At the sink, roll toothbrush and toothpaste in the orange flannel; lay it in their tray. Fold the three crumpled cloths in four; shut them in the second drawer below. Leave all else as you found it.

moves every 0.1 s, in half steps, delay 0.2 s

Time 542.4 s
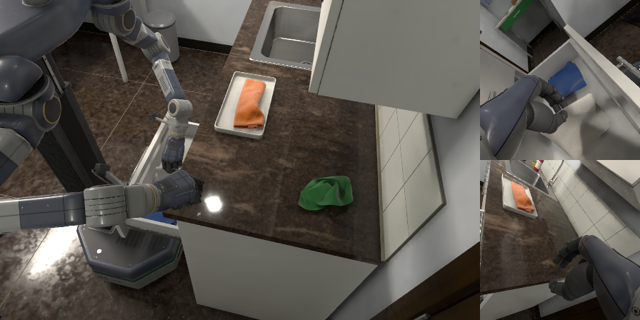C552 R476673353519596518571474566029t514525625i524569626m506569625r490540566l479539560e374643315 L444762442499600495521505598000t516457622i523443625m506444624r490457556l478458551e423694538

L493522480506500498500
L494524482506500498500e493520470
L494522482506500498500
L495522484507500500500
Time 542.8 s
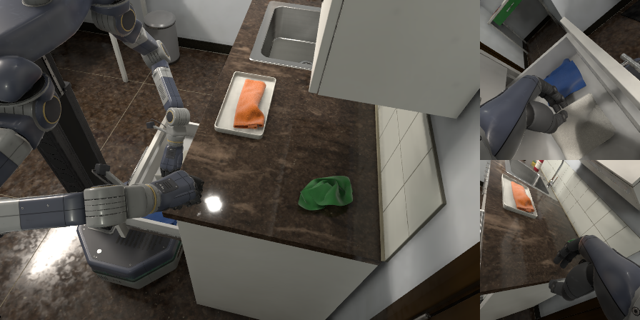C552 R476673353519596518571474566029t514525625i524569626m506569625r490540566l479539560e374643315 L443767436500600500521500598000t516457622i523443625m506444624r490457556l478458551e424699532

L495522484507500500500
L495522484506500498500
L496522485508498497500
L496522488508500497500
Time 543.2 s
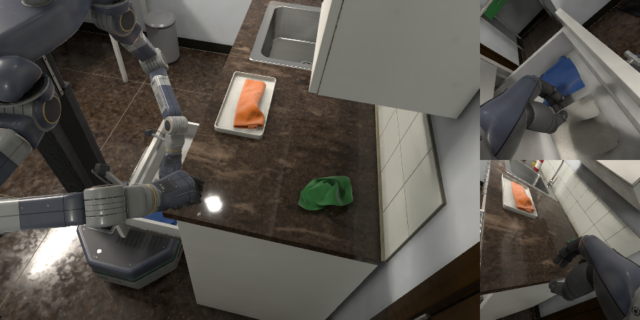C552 R476673353519596518571474566029t514525625i524569626m506569625r490540566l479539560e374643315 L442772433500600505521495598000t516457622i523443625m506444624r490457556l478458551e422703525

L496522488508500497500
L496522488509500498500
L496520491509500498500
L497516492506500498500
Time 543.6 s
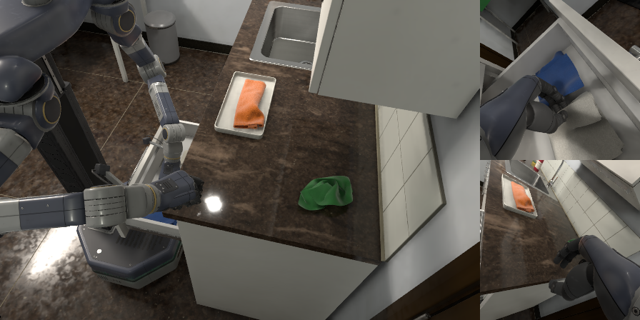C552 R476673353519596518571474566029t514525625i524569626m506569625r490540566l479539560e374643315 L442778429503599512520488597000t516457622i523443625m506444624r490457556l478458551e421706518

L496510495504500499500
L497506500
hold
hold
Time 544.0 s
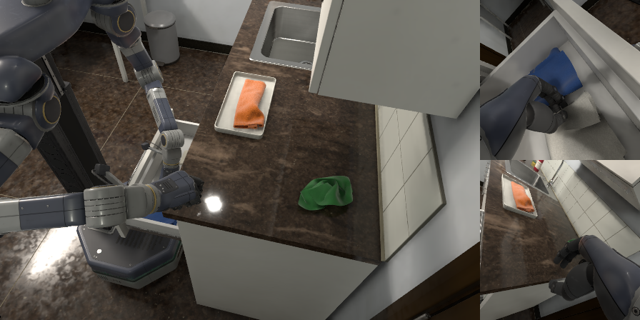C552 R476673353519596518571474566029t514525625i524569626m506569625r490540566l479539560e374643315 L441781428503599517520483596000t516457622i523443625m506444624r490457556l478458551e419708513

hold
L500498500
hold
L499498498503500498500
L498496497506500498500
